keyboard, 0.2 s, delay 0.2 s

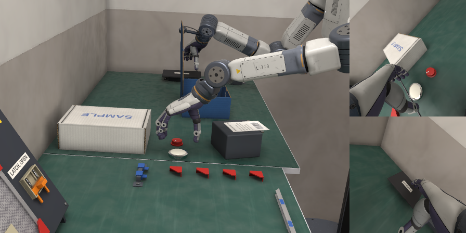R 89 421 1897, -6 100 4, -30 -6 95, 96, tips 15 -30 112, 21 124 112, 4 124 114, -12 125 110, -29 120 89. L 36 459 1152, 0 100 0, 96 0 -29, 79, tips 15 0 124, 21 -94 125, 4 -93 126, -12 -94 122, -27 -95 107. Camera 520, 2 33 94, 100 -5 0

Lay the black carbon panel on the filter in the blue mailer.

R> a10 f8 w44 k1 e7 l1
